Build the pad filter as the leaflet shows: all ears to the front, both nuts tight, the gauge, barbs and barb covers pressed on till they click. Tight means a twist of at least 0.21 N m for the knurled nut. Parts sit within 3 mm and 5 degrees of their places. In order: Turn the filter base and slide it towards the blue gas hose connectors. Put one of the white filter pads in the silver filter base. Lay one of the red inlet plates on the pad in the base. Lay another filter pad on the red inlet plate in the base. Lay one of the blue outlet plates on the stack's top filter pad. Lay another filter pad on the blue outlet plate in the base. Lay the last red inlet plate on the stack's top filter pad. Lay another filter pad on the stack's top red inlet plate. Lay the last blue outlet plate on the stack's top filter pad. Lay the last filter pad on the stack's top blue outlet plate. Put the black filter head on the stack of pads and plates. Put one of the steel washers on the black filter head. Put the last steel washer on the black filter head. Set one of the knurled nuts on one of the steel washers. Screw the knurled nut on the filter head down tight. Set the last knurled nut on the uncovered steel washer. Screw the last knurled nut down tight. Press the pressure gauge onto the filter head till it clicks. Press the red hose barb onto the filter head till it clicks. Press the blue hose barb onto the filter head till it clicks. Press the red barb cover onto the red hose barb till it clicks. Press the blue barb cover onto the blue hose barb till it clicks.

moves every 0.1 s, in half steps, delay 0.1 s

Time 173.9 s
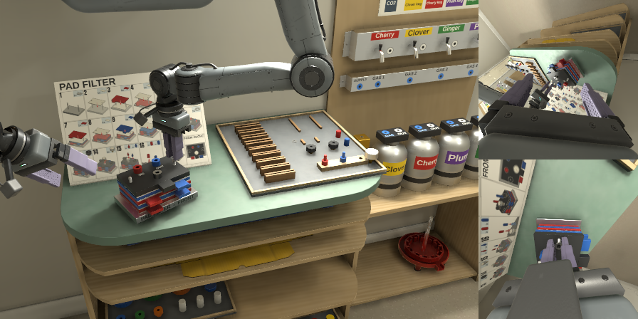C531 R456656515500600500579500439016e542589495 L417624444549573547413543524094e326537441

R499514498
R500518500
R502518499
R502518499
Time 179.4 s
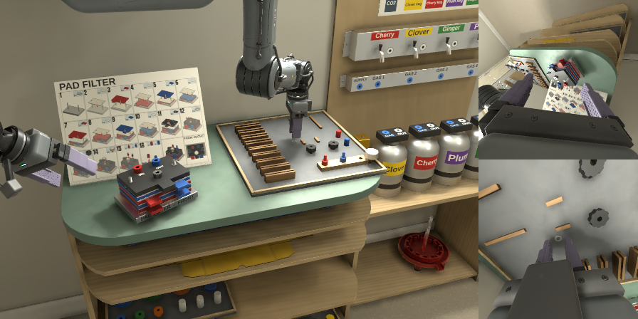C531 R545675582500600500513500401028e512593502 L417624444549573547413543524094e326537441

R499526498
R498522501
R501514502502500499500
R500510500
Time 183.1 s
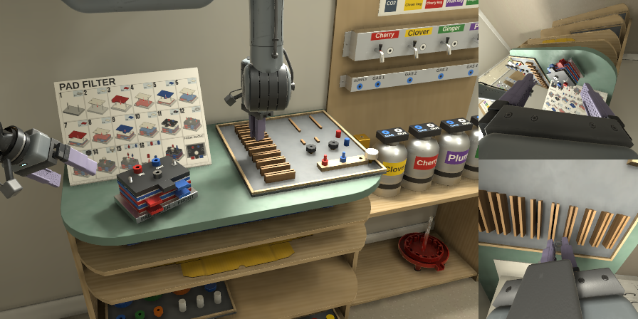C531 R511663556501600500562500421016e517587468 L417624444549573547413543524094e326537441

R412486433501462502500
R412488433501462502500
R412488433498464501500
R413486434498464501500
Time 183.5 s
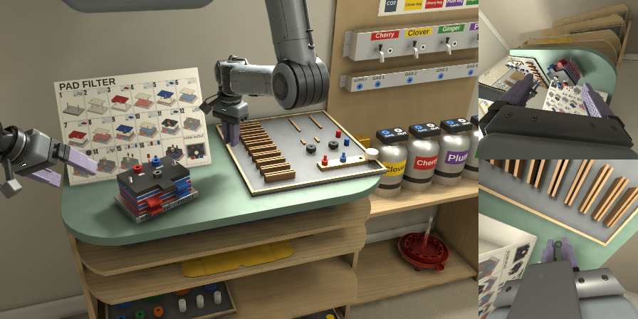C531 R491661541501600501582500442016e534583465 L417624444549573547413543524094e326537441

R413486434498462501500
R413488434498462501500
R411488436501462502500
R411488436501464502500
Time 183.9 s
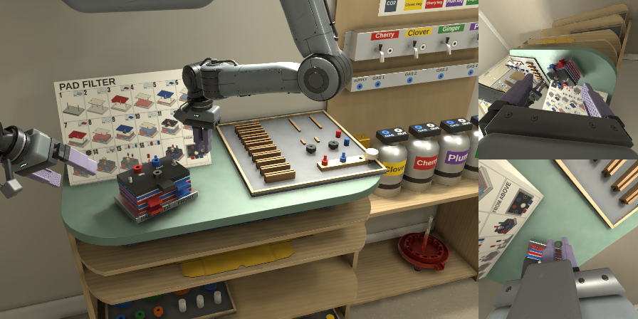C531 R472658526501600500595499467016e547584480 L417624444549573547413543524094e326537441

R414488436498464501500
R413486434498462501500
R411486436500462500500
R412490437500464500500
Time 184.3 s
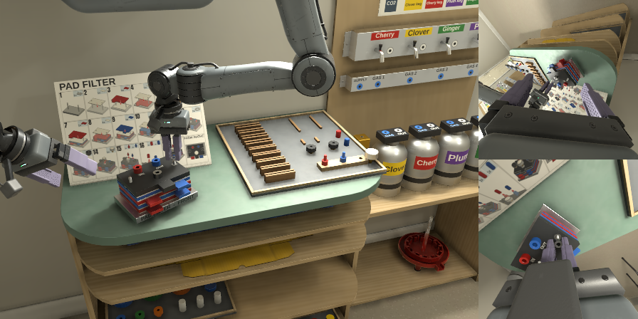C531 R453655511500600500600500495016e541589497 L417624444549573547413543524094e326537441

R414498436498466501500
R421504439498470501500
R440510455500480500500
R461512473500488500500
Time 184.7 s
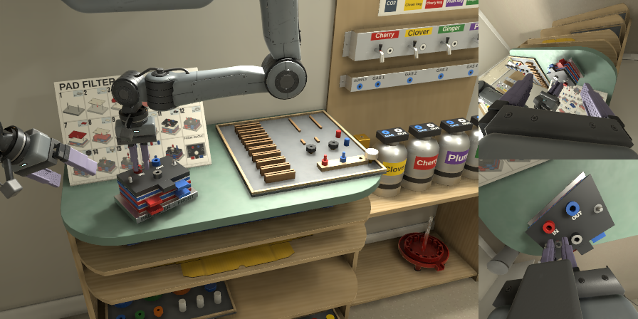C531 R435654497500600500598500521016e524593502 L417624444549573547413543524094e326537441

R482508487
hold
hold
hold
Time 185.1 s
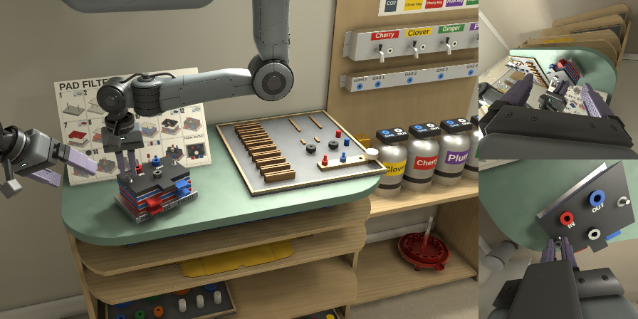C531 R429656493500600500597500526016e519593501 L417624444549573547413543524094e326537441

hold
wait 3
R502504499
R502508499
R502514499
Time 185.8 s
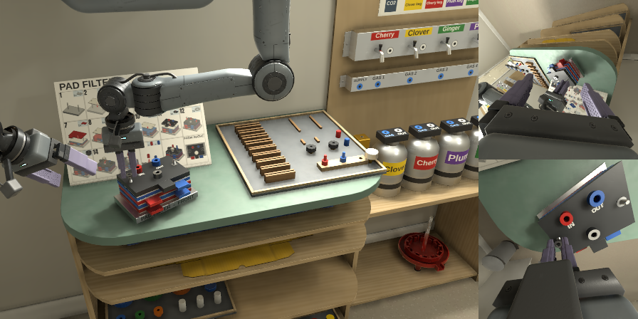C531 R430656493500600500597500526016e519593501 L417624444549573547413543524094e326537441

R500516500
R500518500
R500516500
R500510500
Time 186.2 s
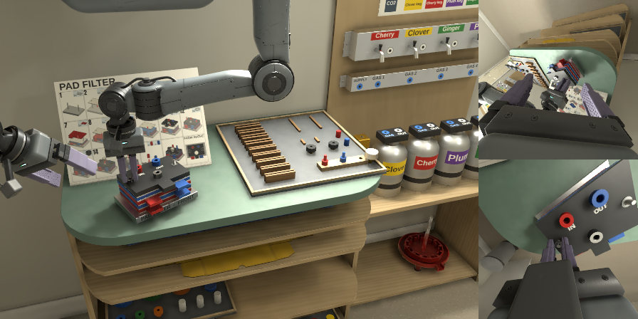C531 R430660493500600500597500526016e519593500 L417624444549573547413543524094e326537441

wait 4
R500500500500500500508
hold
hold
hold
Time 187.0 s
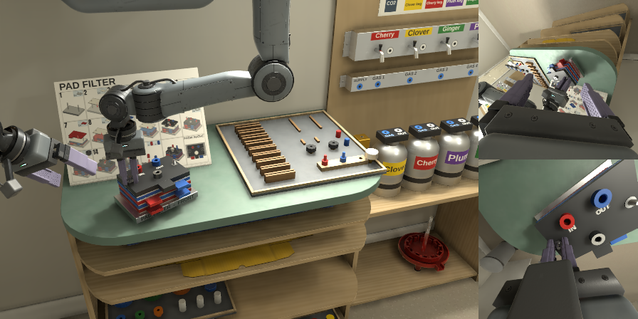C531 R430661493500600500597500526016e519593500 L417624444549573547413543524094e326537441

hold
hold
R501490502
R501474502
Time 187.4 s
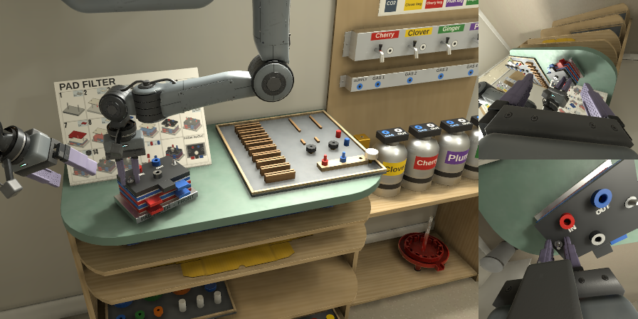C531 R430661493500600500597500526024e519593500 L417624444549573547413543524094e326537441

R519460511
R548452526
R575460543500500500521
R589478550
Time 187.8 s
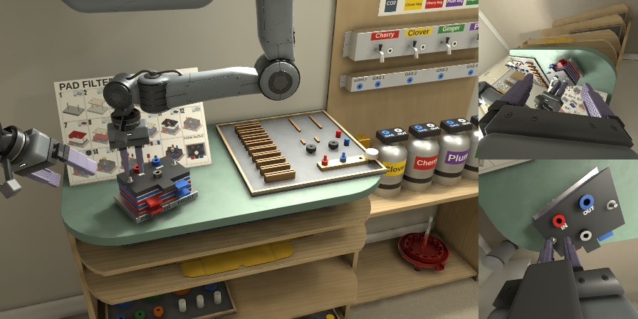C531 R435653496500600500597500526024e525593502 L417624444549573547413543524094e326537441

R594498551
R596512553
R596518553
R594518554
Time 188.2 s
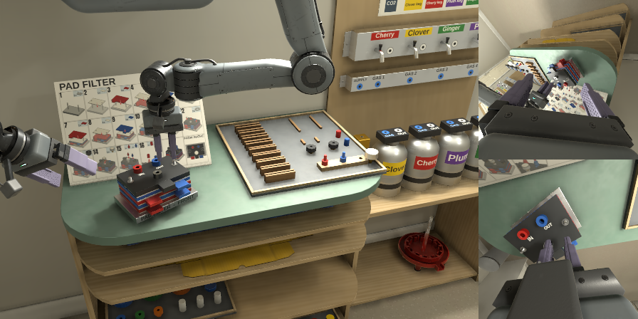C531 R455651507500600500597500526032e544588498 L417624444549573547413543524094e326537441

R592518555
R591518553502498499500
R594518554
R592518555
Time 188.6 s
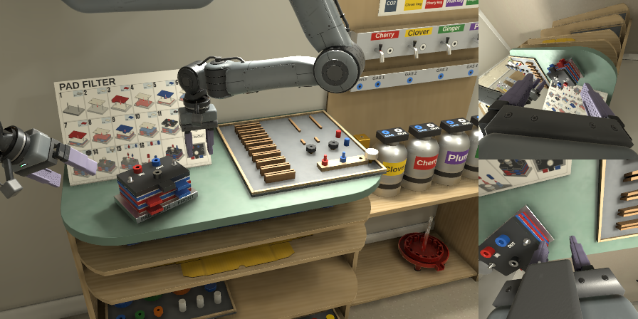C531 R476655519500600500596500527045e555580480 L417624444549573547413543524094e326537441

R594520554e444482401
R595520556e423494424
R597520555e408506449
R595518556e402516477
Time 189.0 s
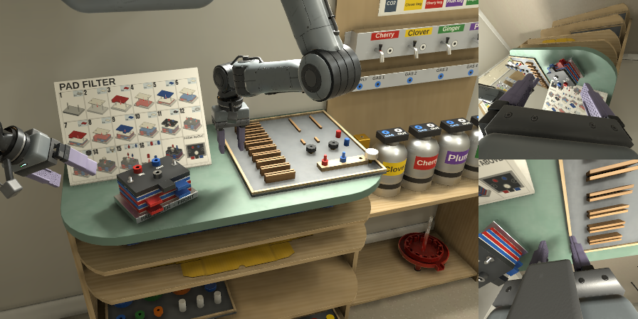C531 R497659531500600500596500527045e542576457 L417624444549573547413543524094e326537441

R594518554
R594518554
R596518553
R594516554
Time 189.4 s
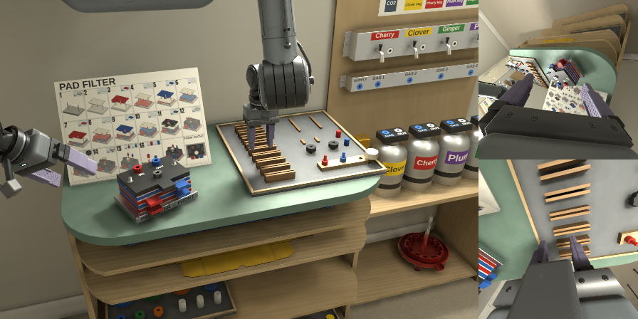C531 R518663542500600500596500527045e521581457 L417624444549573548413543524094e326537441

R594516554
R594518554499498498500
R593518552
R591518553
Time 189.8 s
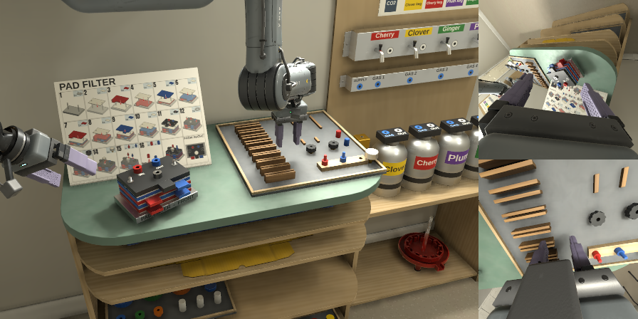C531 R539667554500600500596500528045e515589473 L417624444549573547413543524094e326537441

R577518543
R553514530
R529510515
R510504505
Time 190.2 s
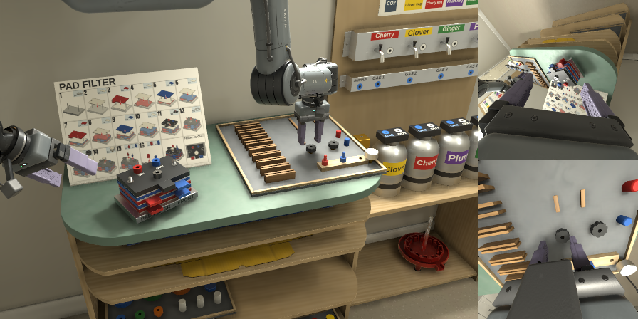C531 R555671563500600500596500528045e522592487 L417624444549573547413543524094e326537441

hold
hold
R500500500
hold
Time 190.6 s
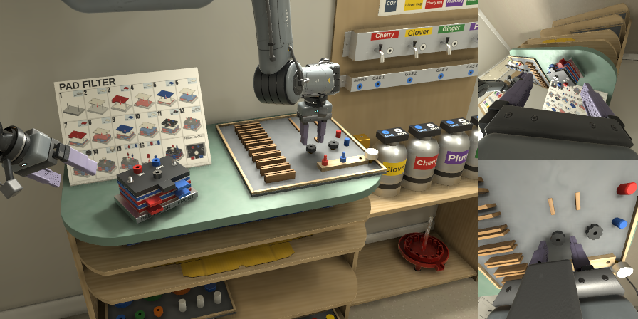C531 R557672564500600500596500528045e523592488 L417624444549573547413543524094e326537441

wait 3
R500512500
R500526500
R500530500
R500526500
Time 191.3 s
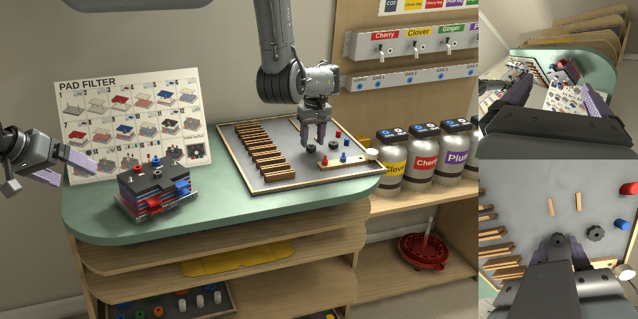C531 R557674564500600500596500528045e525592488 L417624444549573547413543524094e326537441

R497516499
hold
hold
R502500499500500500460
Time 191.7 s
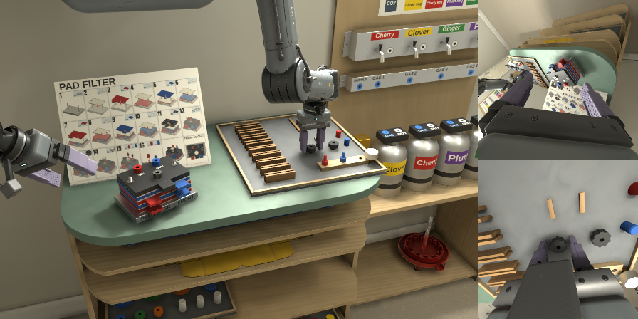C531 R556678564500600500596500528045e527591488 L417624444549573547413543524094e326537441

R502500499500500500460
R500500500500500500460
hold
R500500500500500500460
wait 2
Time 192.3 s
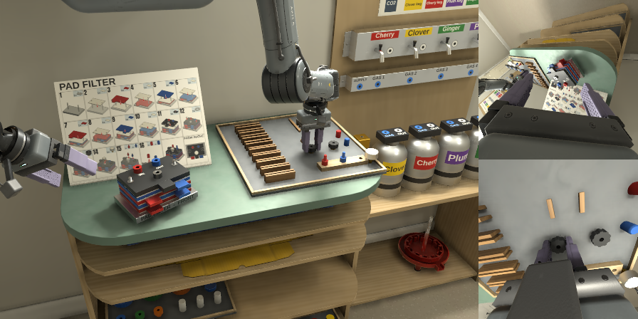C531 R556678564500600500596500528031e527591488 L417624444549573547413543524094e326537441

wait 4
R500484500
R494468499500498500500
R468462487500490500500
R440462469500478500500
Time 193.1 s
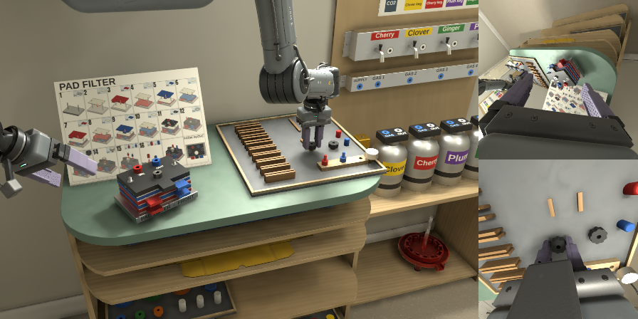C531 R556675564500600500596500529031e525592487 L417624444549573547413543524094e326537441

R421468458500470500500
R413474456500468500500
R409476454498468501500
R409478454499468503500
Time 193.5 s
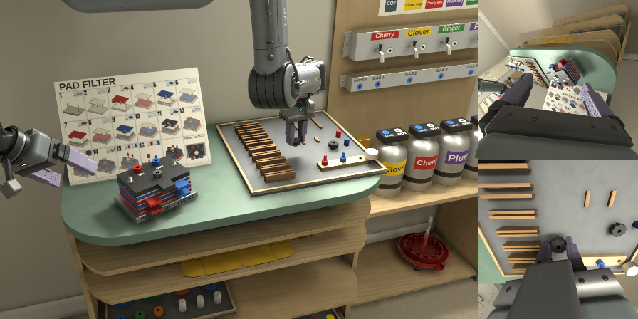C531 R540667556501600500588499547031e519589475 L417624444549573547413543524094e326537441

R410480456501468502500
R410478456500468500500
R410478456500468500500
R408478457499466503500
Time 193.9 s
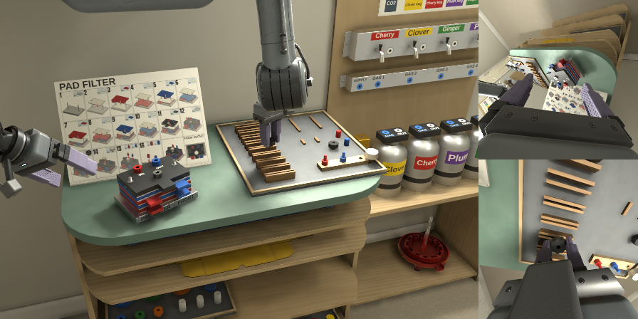C531 R520662546501600500574499567031e524584462 L417624444549573547413543524094e326537441

R410478456499466503500
R408478457500468500500
R410480456500468500500
R410480456498468501500
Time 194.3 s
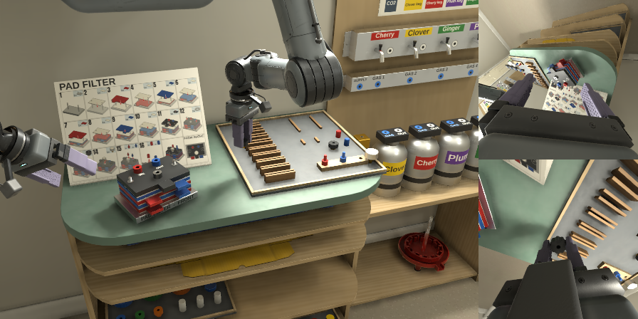C531 R500657536501600500555499584031e540579461 L417624444549573547413543524094e326537441

R408478457499468503500
R410478456498468501500
R413480456500468500500
R408482457500468500500
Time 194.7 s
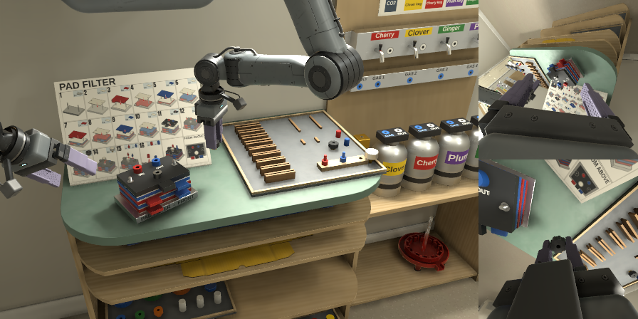C531 R480652526500600500532500595030e549581473 L417624444549573547413543524094e326537441

R412492459500470500500
R415502459498474501500
R438510471498482501500
R462510482498492501500
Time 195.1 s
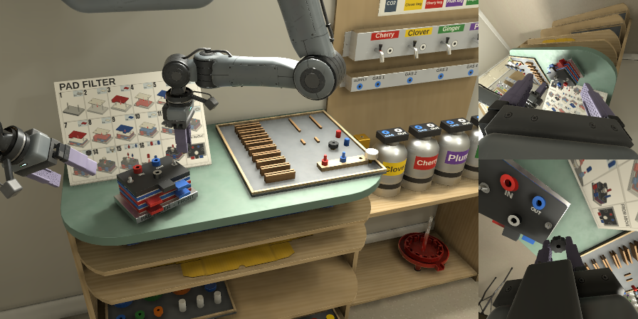C531 R461650516500600500510500599030e543587487 L417624444549573547413543524094e326537441

R485506491500496500500
R496502498
hold
hold
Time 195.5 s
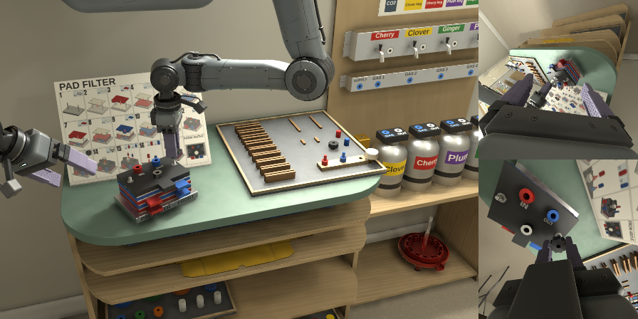C531 R455652514500600500506500600030e540589490 L417624444549573547413543524094e326537441

hold
hold
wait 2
R498506501
R499512503
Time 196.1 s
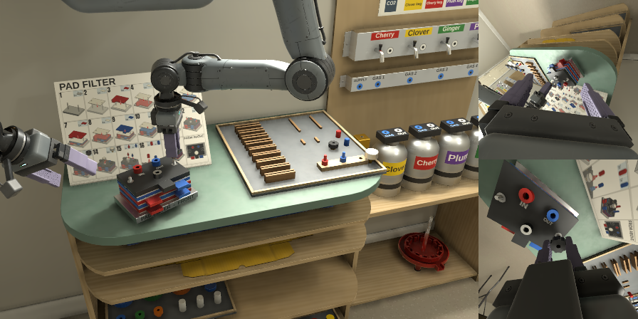C531 R456652514500600500506500600030e540589490 L417624444549573547413543524094e326537441

R501514502
R500512500
R500512500
R500512500
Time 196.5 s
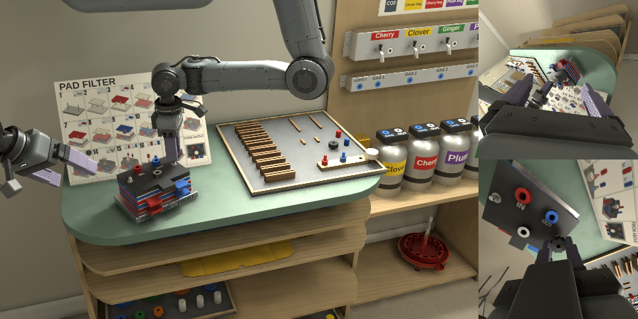C531 R455655514500600500506500600030e540589492 L417624444549573547413543524094e326537441

R500510500
R500506500
hold
hold
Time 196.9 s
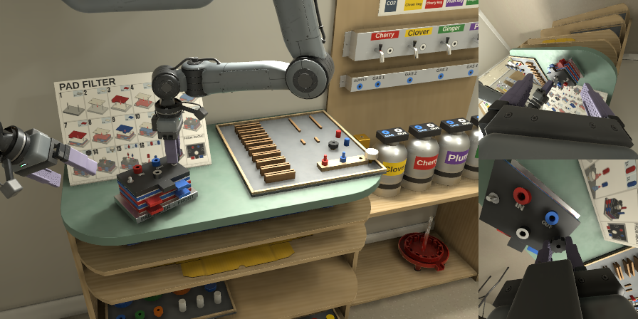C531 R456656514500600500506500600030e541589493 L417624444549573547413543524094e326537441

R500504500500522500500
R500504500500544500500
R500504500500566500500
R500504500500584500500
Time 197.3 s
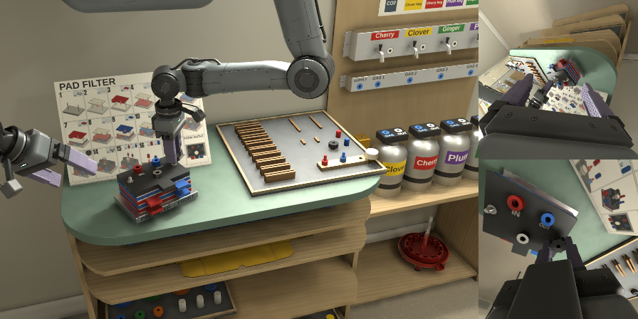C531 R456656514500600500528500596030e541589493 L417625444549573547413543524094e326537441

R498504501500598500500
R499504503500604500500
R499504503501608502500
R501504502500608500500
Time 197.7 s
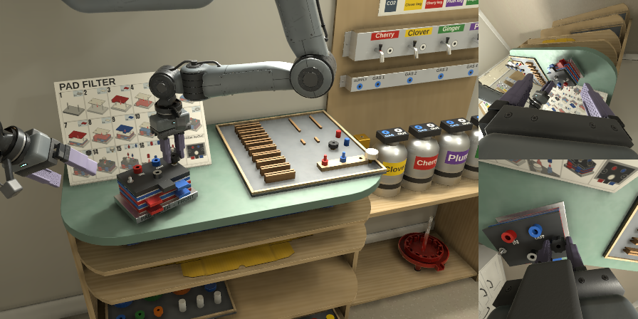C531 R455656514500600500585500552030e542588493 L417624444549573547413543524094e326537441

R501504502500608500500
R501504502500610500500
R502504503500610500500
R502504503500608500500
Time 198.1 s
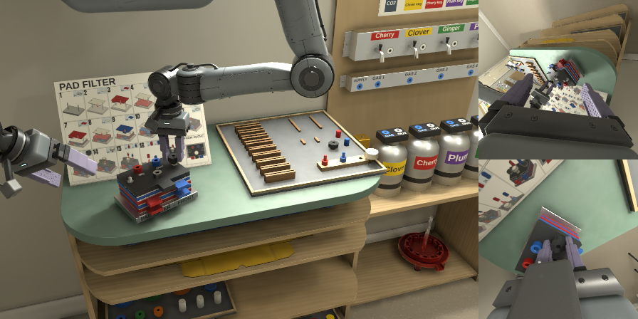C531 R455656514500600500596500473030e542588494 L417624444549573547413543524094e326537441

R502504503500608500500
R502504503500608500500
R504504502500610500500
R504504502500608500500
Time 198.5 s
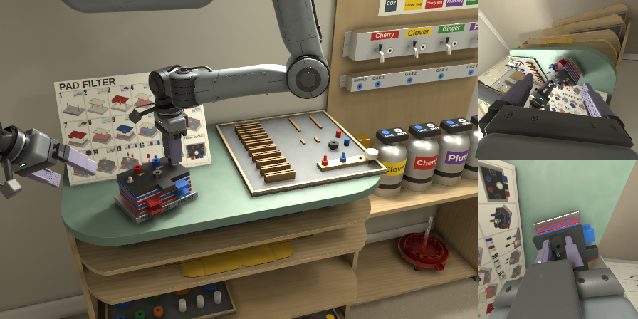C531 R455656514500600500547500412030e539589495 L417624444549573547413543524094e326537441

R504504502500602500500e486504500
R503504501500594500500
R503504501500576500500
R504504500499554498500
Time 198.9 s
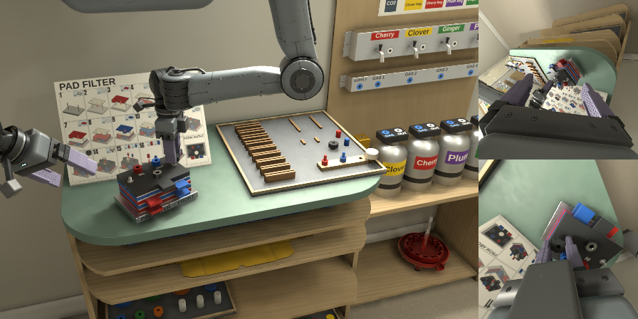C531 R455656514499600500476500403030e536591496 L417624444549573547413543524094e326537441

R504504500499530498500
hold
hold
R500500500500500500500
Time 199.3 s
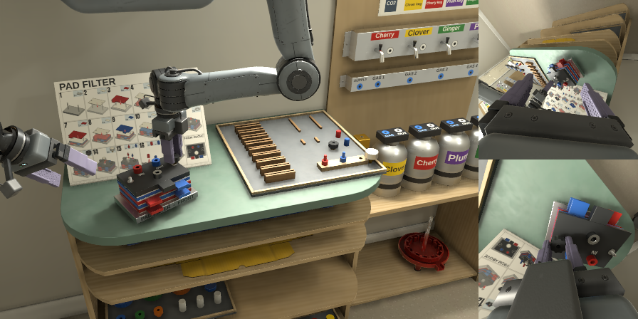C531 R455656514500600500458500409030e534591496 L417624444549573547413543524094e326537441

hold
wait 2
R502500499500500500512
hold
hold
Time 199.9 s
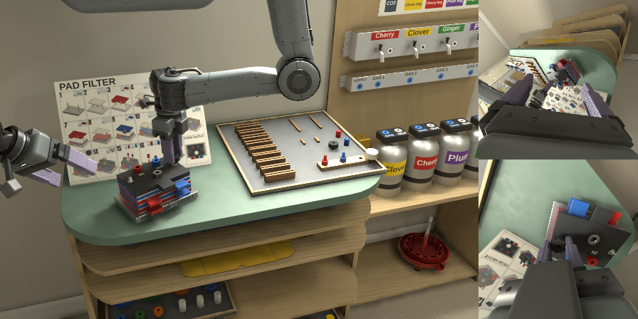C531 R455656514500600500458500409030e534591496 L417624444549573547413543524094e326537441

hold
hold
hold
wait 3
R499502503500484500500
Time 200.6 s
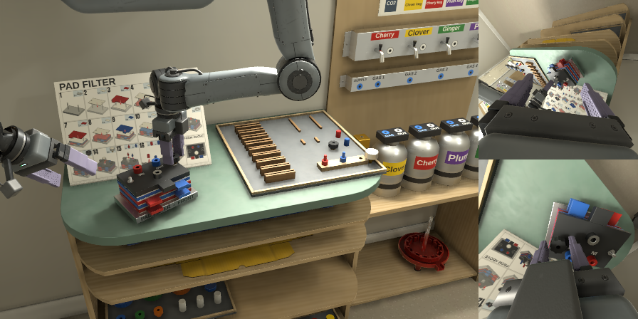C531 R455656514500600500458500409042e534591496 L417624444549573547413543524094e326537441

R501504502500464500500
R502502499500440500500
R502500499500420500500
R501500502500406500500
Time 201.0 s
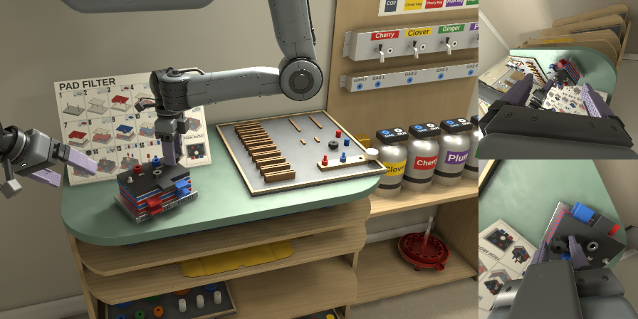C531 R455657514500600500476500403042e536591495 L417624444549573547413543524094e326537441

R500500500500398500500
R500500500500394500500
R500500500500394500500
R499500498498394501500
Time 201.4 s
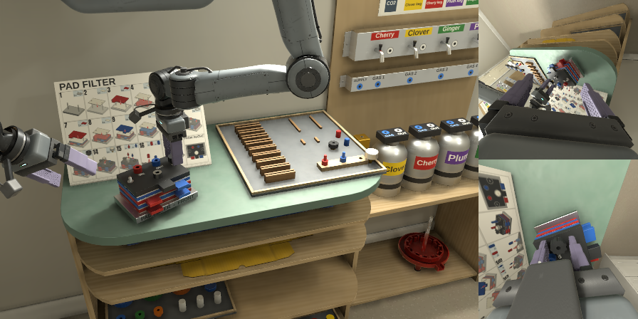C531 R456657514500600500557500418042e540589496 L417624444549573547413543524094e326537441

R500500500498394501500
R500500500500394500500
R500502500500394500500
R500502500500394500500
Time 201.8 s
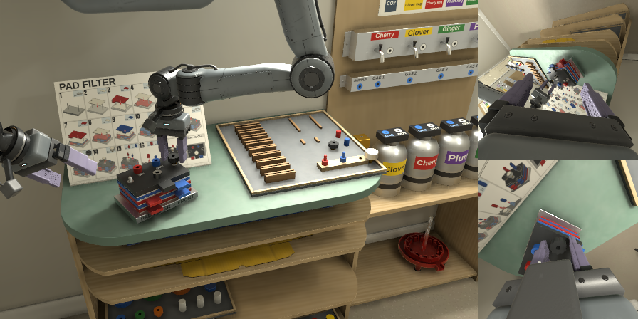C531 R456657514500600500599500485042e542589495 L417624444549573547413543524094e326537441

R500500500500394500500
R500500500500394500500
R500500500498394501500
R500500500498394501500
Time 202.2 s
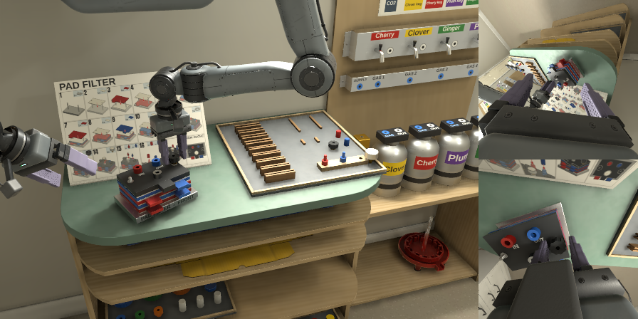C531 R456657514500600501578499562042e543588495 L417624444549573547413543524094e326537441

R499500498500394500500
R500500500502394499500
R501502502500394500500
R500502500499394498500
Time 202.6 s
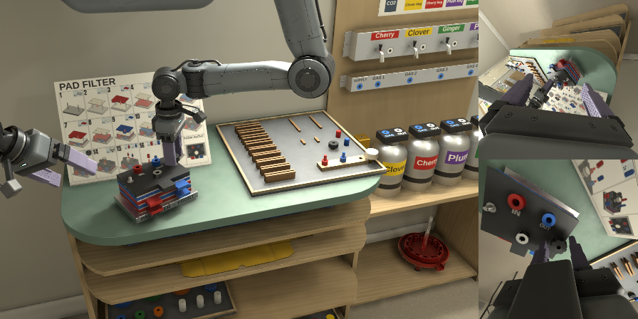C531 R455657514500600501508499600042e542589495 L417624444549573547413543524094e326537441

R499500498499394498500
R498500501500394500500
R500502500500394500500
R500500500500394500500e472508516
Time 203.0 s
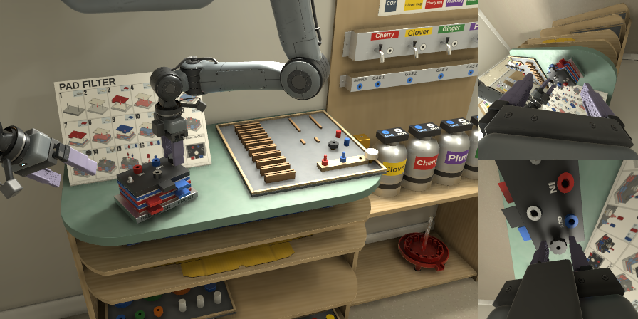C531 R455657514500600500433500574042e538590495 L417624444549573547413543524094e326537441

R500500500500394500500
R500502500500394500500e485504507
R500500500499394498500e495502496
R501500497499394498500e498500494
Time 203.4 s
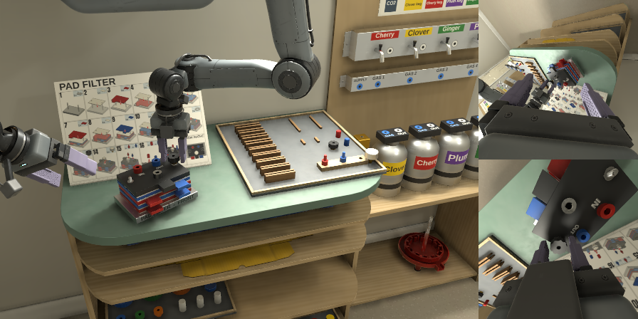C531 R455658514500600500400500501042e534591499 L417625444549573548413543524094e326537441

R500500500500394500500e502500499
R501502502500398500500e503500501
R500500500500406500500e503500501
R500500500500422500500
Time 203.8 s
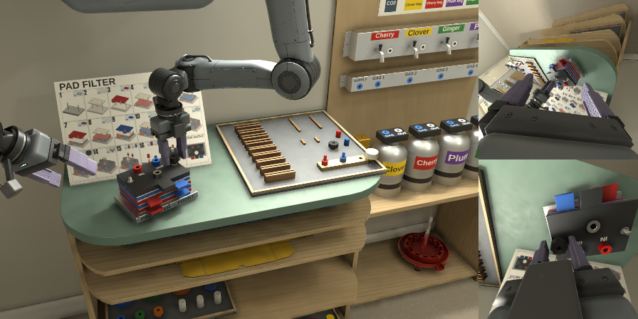C531 R456658514500600500429500429042e533591498 L417625444549573548413543524094e326537441

R501500502500442500500e499502503
R500500500500468500500
R501500497500488500500
hold
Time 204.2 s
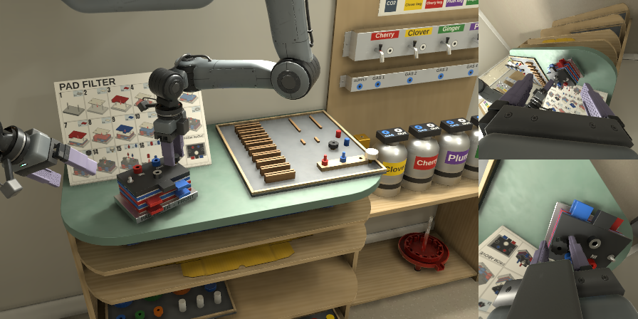C531 R456658514500600500467500406042e533591499 L417624444549573547413543524094e326537441

R500500500500500500460
R502500499500502500460
R500500500500502500460
R500500500500500500463
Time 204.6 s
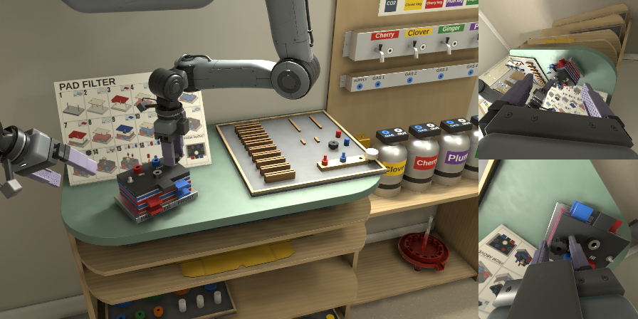C531 R456658514500600500468500405037e533591499 L417624444549573547413543524094e326537441

hold
hold
R498500501500502500500
R498500501500518500500
R498500501500538500500
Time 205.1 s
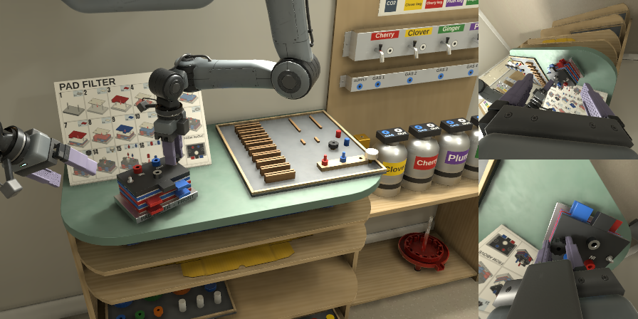C531 R456658514500600500468500405030e533591499 L417624444549573547413543524094e326537441

R498500501500560500500
R499500503500580500500
R499500503500596500500
R499500503500606500500
